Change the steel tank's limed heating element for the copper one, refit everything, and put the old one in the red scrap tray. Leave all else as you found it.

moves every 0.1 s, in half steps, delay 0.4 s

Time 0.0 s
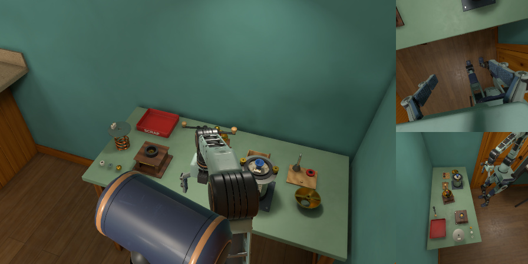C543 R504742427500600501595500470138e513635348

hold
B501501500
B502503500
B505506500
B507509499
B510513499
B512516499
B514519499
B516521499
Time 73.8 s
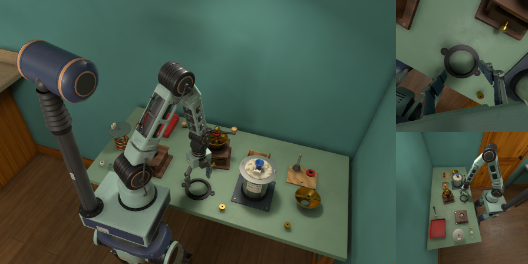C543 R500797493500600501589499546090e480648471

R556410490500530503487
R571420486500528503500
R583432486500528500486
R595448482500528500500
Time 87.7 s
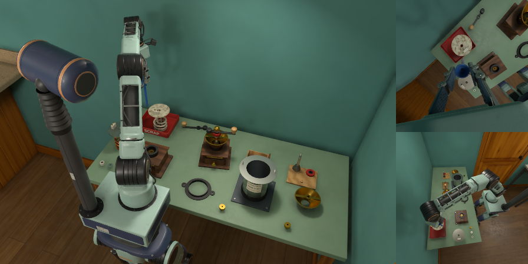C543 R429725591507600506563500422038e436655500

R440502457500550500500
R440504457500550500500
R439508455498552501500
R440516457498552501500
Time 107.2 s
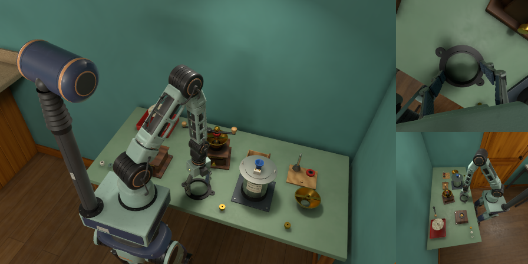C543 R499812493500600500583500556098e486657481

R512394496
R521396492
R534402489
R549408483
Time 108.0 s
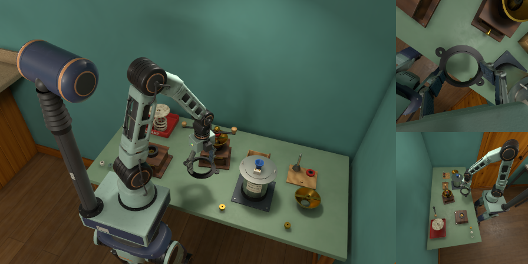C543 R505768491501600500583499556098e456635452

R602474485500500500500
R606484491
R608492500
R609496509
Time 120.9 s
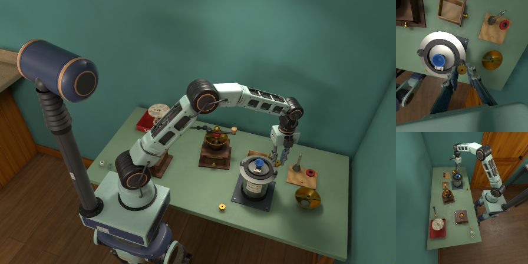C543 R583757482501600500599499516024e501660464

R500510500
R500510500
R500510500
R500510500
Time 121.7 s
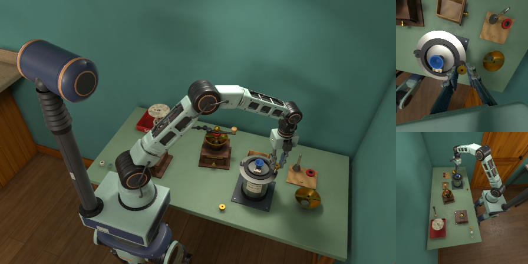C543 R583761481500600500599499516024e502662465

R500518500
R500502500
hold
hold
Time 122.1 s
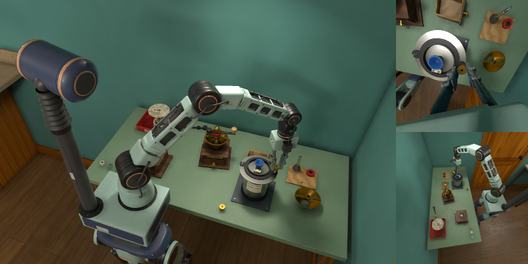C543 R583763481501600500599499516024e502662465

hold
hold
hold
R500484500
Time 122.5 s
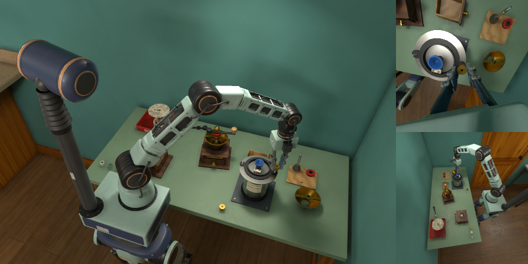C543 R583763481501600500599499516024e502662465

R500466500
R500458500
R500464500
R501478502
R500492500
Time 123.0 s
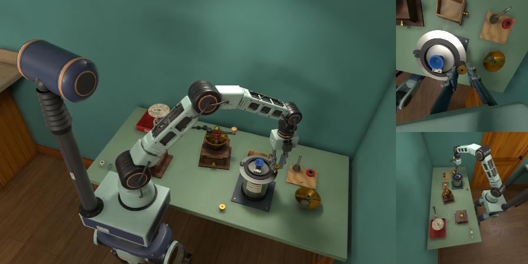C543 R583759481501600500599499516024e501661464

hold
hold
hold
hold
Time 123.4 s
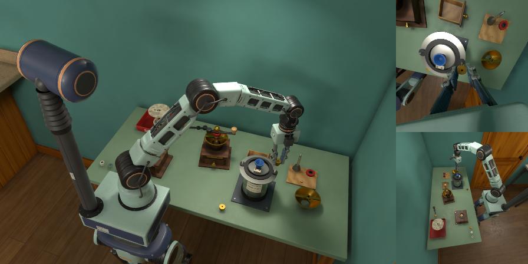C543 R582754481500600500599499516024e500660464

hold
R500502500
R500506500
R500510500
R500510500
R500510500
R500510500
R500510500
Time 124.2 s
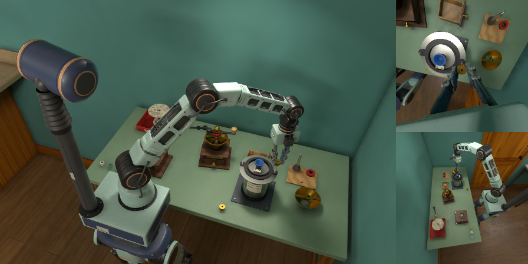C543 R583755481501600500599499516024e501660464

R500510500
R500510500
R500510500
R498510501
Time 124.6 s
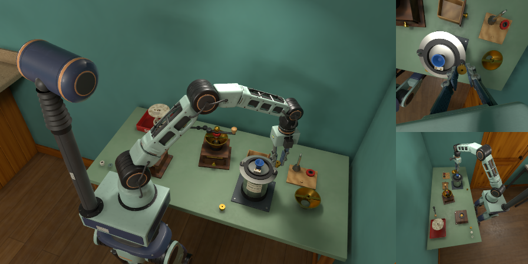C543 R583757481501600500599499516024e501660464

R498510501
R500510500
R500510500
R499510498
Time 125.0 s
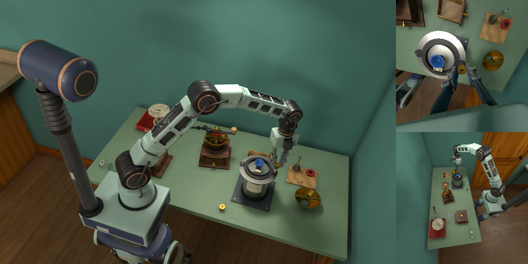C543 R583760482501600500599499516024e502661464

R500510500
R500510500
R500512500498500501500
R500510500
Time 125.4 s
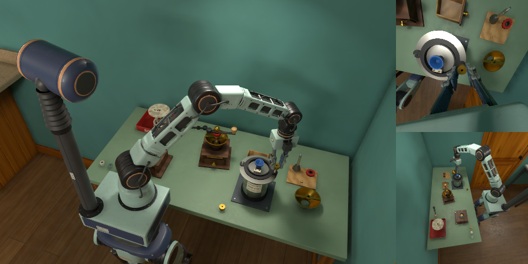C543 R582762482500600500599500516024e502662464

R500510500
R499506498
hold
hold
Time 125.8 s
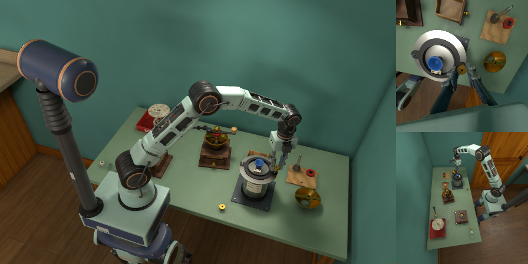C543 R582765482500600500599500516024e503663465

R500502497500514500500
R500504497500536500500
R500504497500566500500
R500504497500594500500
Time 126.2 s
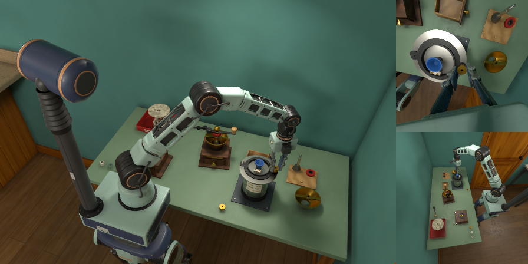C543 R582766482500600500599500516024e503663465

R500504497498608501500
R500504497498612501500
R500504497498610501500
R500504497498610501500
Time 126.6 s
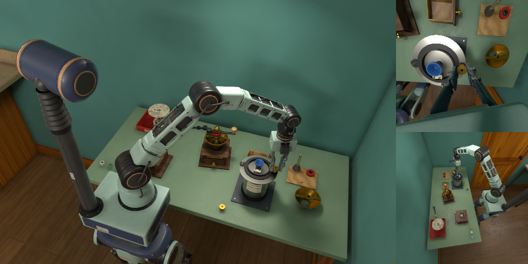C543 R582766482500600500599500490024e503663467

R500504497497610500500
R500504497497610500500
R500504497498610501500e495518535
R500502497498610501500
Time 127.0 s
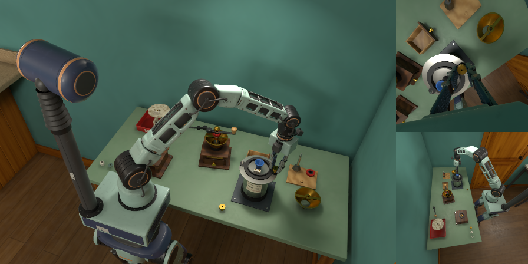C543 R582766482500600501562501421024e501665472

R500502497497610500500
R500502497497610500500
R502502499498610501500
R502502499498610501500
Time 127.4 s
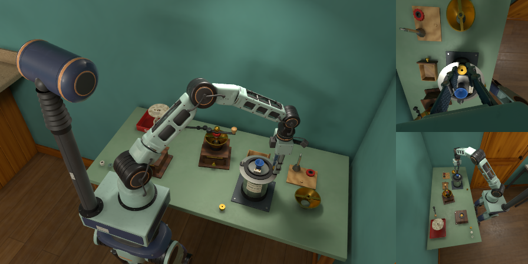C543 R582766482500600501476501403024e500668479

R502502499498608501500
R502502499497610502500
R503502498497608502500
R503502498497608500500
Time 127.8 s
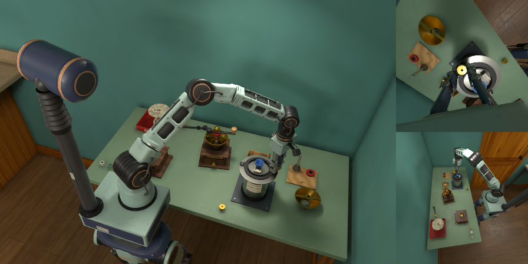C543 R582766482500600501413501451024e499670485

R503502498497610500500e496526530
R503500498497602500500
R503500498497564500500
R503500498499524498500
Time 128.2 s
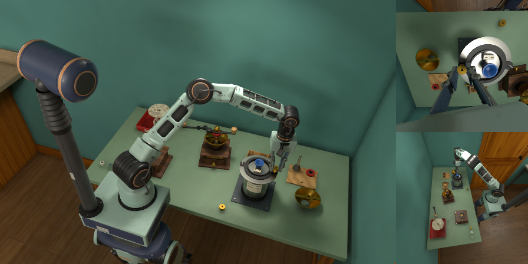C543 R582766482499600501405499530024e498674490

hold
hold
R503500498499488498510
R504502499499470498500
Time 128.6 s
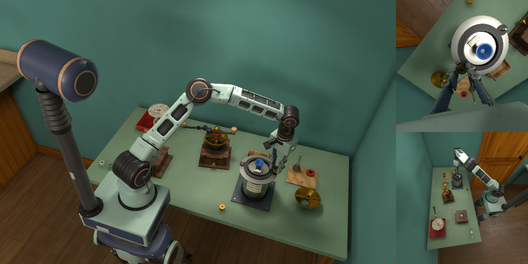C543 R582766482499600501437499578024e498677493

R503502500500438500500
R500500500500408500500
R500498500500394500500
R498498501500392500500
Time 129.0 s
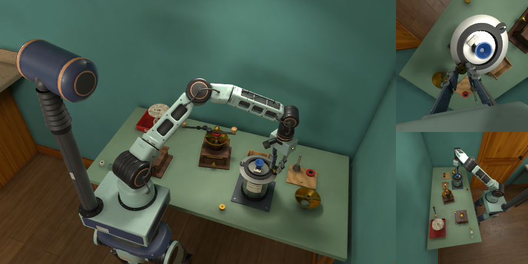C543 R582766482500600500436500577027e498677493

R501500502503392500500e502484479
R498500501501390502500
R500500500500390500500
R501500502502392499500
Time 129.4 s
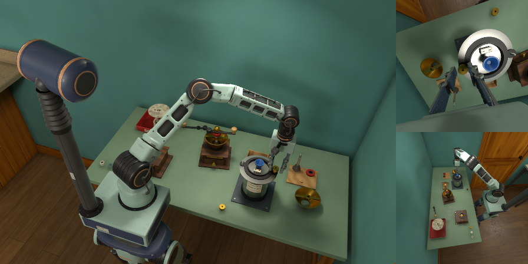C543 R583766481500600499401500517035e498673488

R499502498501392502500
R500500500501392502500
R500500500501392502500
R500498500502392499500
